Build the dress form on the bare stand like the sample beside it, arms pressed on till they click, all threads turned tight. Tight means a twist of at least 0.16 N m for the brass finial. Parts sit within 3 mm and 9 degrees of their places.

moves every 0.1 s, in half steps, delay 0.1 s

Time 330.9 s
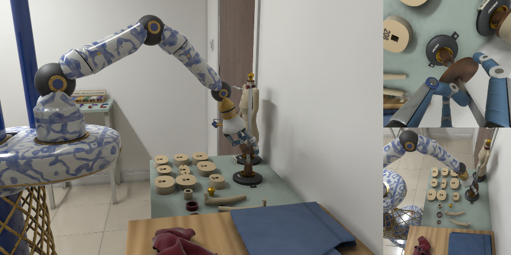C514 R550598537534593510589464528089t500527598i558530648m442530648e468484517

R500546500
R500536500
R500528500
R500520500
R500512500
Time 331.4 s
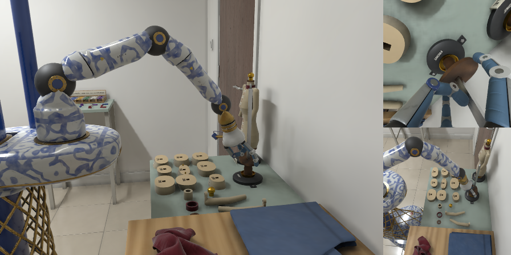C514 R550609537535593510589464528089t500527598i558530648m442530648e472492518

hold
hold
hold
Ri504503501m495503501
Rt500500501i503502501m496502501
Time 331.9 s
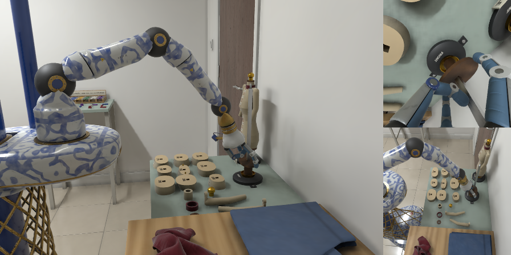C514 R550610537535593510589464528089t500527598i558530648m442530648e472493518

Ri503501501m496502500
Rt500500502i507505499m493505499
Rt500501502i507506498m493506498
Rm495506499
Ri502503498
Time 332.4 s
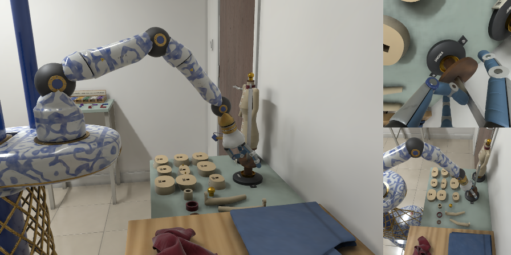C514 R550610537535593510589464528104t500528601i567537648m433537647e472493518

Rt500498497
Rt500495501m501500500
Rt500497499i500501500
Rt500500497
Rt500502497
R496498498
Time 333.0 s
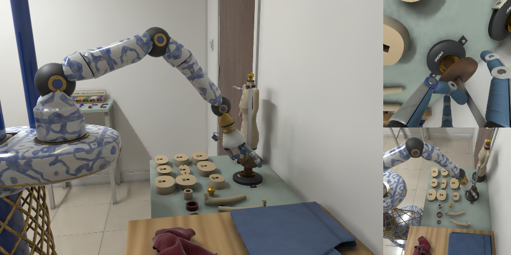C514 R550610537535593510589464528105t500525599i568539647m433539647e472493518

R483486494t500501500
R467474490t500501501
R445474485500502500500
R427482487500504502500t500501502
R414490509500514504500t500501502
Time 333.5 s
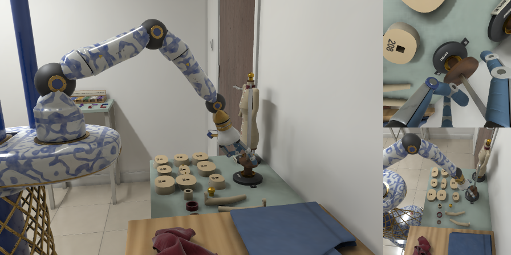C514 R543606535535593510589463528106t500527599i568539647m433539647e469486516

R409496535500524504500t500501502
R414502560497532506500
R423506569497534506500t500499498
R430508576499536506500t500499497e407528611
R434512574499536506500
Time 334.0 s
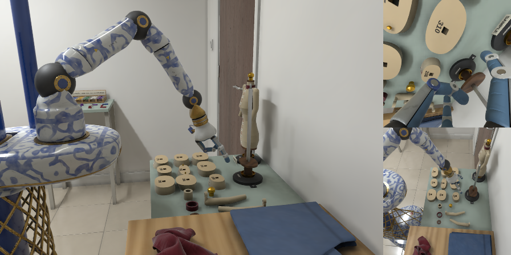C514 R521605545533594503594467508107t500528600i568539647m433539647e453480533

R441516567499532506500
R449524554500526504500
R470536532500516502500
R488540515t500500501
R498528502
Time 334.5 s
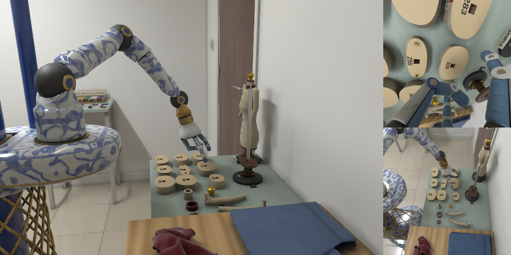C514 R507611560529595494594470483106t500527598i568539647m433539647e435490552

R500510498502500500500t500500501
Rt500501501
Rt500501502
R500500500
R500504500
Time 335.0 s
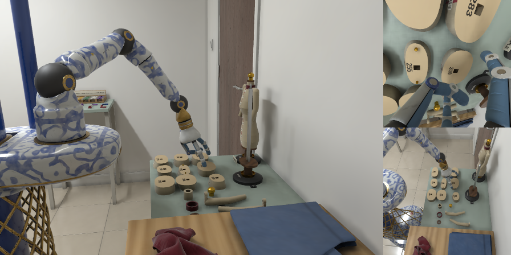C514 R507615561529596495594471483107t500528600i568539647m433539647e437492553

R500508500t500499498
R500510502t500499497
R500510500
R500510500
R500510500
